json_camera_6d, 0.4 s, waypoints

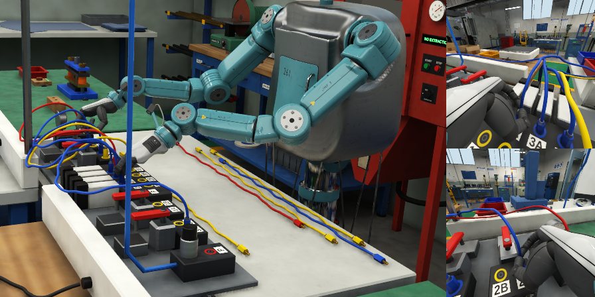R -419 -42 2065, -13 90 -41, -99 -10 10, 0, tips 19 37 105, 19 53 107, 7 44 64. L -270 64 1731, -66 65 38, 30 -24 92, 0, tips 18 -37 106, 19 -53 107, 6 -45 63. Base. Camera 633, 6 -96 -28
{"right": {"position": [-0.419, -0.042, 2.065], "rotation": [-0.053, -0.417, -0.907, -0.990, -0.098, 0.102], "gripper": 0.000, "thumb": [0.019, 0.037, 0.105], "index": [0.019, 0.053, 0.107], "middle": [0.007, 0.044, 0.064]}, "left": {"position": [-0.270, 0.064, 1.731], "rotation": [-0.689, -0.724, 0.036, 0.301, -0.240, 0.923], "gripper": 0.000, "thumb": [0.018, -0.037, 0.106], "index": [0.019, -0.053, 0.107], "middle": [0.006, -0.045, 0.063]}, "base": [0.000, 0.000, 0.000]}

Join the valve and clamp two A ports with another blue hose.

{"right": {"position": [-0.420, -0.041, 2.065], "rotation": [-0.053, -0.416, -0.908, -0.990, -0.096, 0.102], "gripper": 0.018, "thumb": [0.017, 0.024, 0.108], "index": [0.017, 0.071, 0.107], "middle": [0.006, 0.043, 0.074]}, "left": {"position": [-0.270, 0.065, 1.731], "rotation": [-0.690, -0.723, 0.037, 0.301, -0.240, 0.923], "gripper": 0.018, "thumb": [0.017, -0.024, 0.108], "index": [0.017, -0.070, 0.107], "middle": [0.006, -0.043, 0.075]}, "base": [0.000, 0.000, 0.000]}
